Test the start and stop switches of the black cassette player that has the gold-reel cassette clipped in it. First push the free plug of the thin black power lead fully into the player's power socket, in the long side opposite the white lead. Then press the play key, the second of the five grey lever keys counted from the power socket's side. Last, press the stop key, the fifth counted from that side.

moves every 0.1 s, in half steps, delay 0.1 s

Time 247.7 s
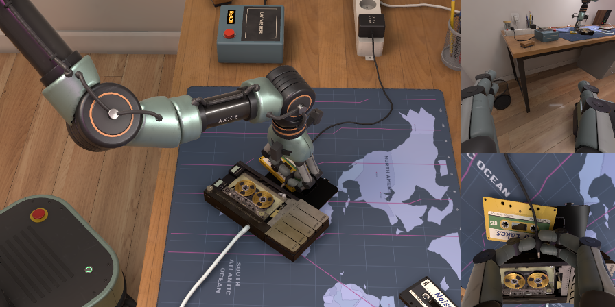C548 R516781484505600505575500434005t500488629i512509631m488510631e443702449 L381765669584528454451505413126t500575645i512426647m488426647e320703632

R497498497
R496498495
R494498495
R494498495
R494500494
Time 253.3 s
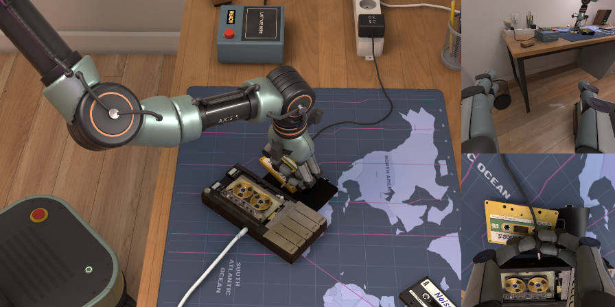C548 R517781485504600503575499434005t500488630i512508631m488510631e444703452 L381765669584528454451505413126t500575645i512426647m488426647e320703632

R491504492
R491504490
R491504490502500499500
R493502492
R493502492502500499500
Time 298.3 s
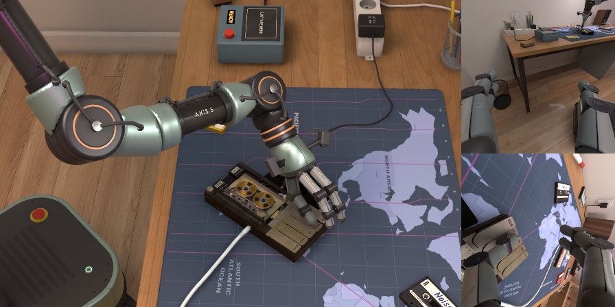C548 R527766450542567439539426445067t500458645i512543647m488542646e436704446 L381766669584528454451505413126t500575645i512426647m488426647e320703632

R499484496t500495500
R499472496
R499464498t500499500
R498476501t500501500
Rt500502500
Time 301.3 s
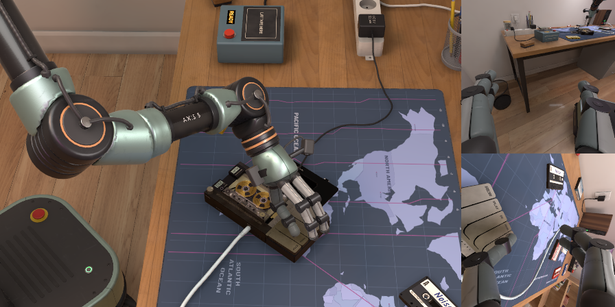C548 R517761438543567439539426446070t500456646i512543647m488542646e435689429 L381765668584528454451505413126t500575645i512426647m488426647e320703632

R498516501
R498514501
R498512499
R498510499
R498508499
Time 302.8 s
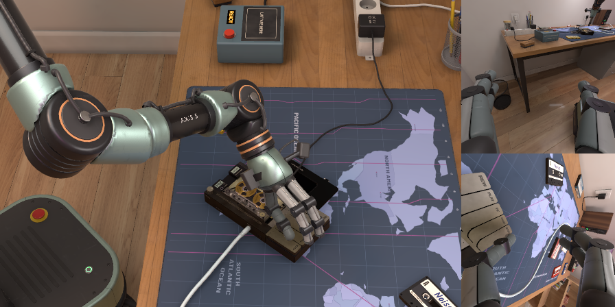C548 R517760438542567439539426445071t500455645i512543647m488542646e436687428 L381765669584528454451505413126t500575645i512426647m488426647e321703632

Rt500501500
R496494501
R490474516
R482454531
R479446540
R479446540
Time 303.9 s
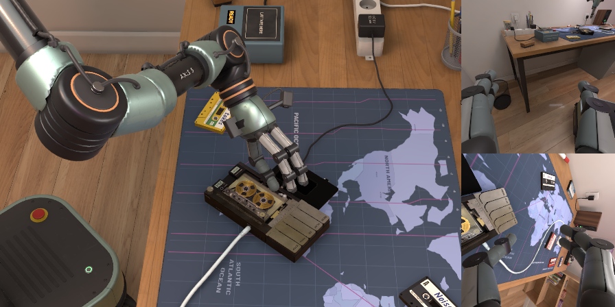C548 R511742452543567439539426445070t500455645i512543647m488542646e443675426 L381765669584528454451505413126t500575645i512426647m488426647e321703632

hold
R498498499
hold
hold
hold
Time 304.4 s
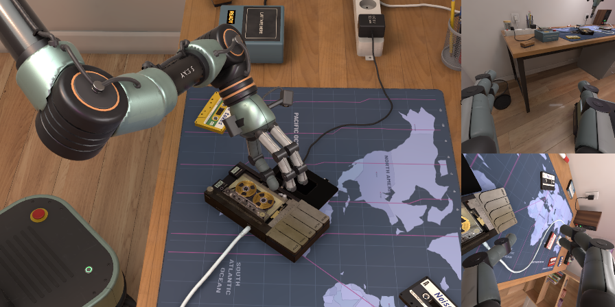C548 R511742451542567439539426445070t500455645i512543647m488542646e443675426 L381765669584528454451505413126t500575645i512426647m488426647e321703632

hold
hold
hold
hold
hold
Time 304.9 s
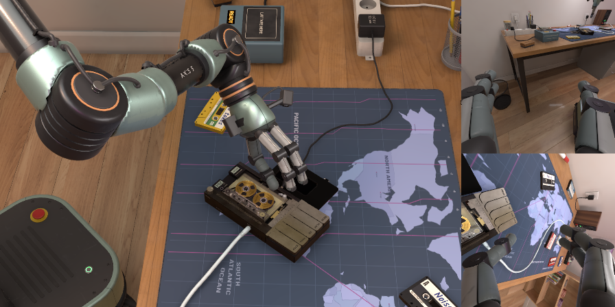C548 R511742451542567439539426445070t500455645i512543647m488542646e443675426 L381765669584528454451505413126t500575645i512426647m488426647e320703632

done
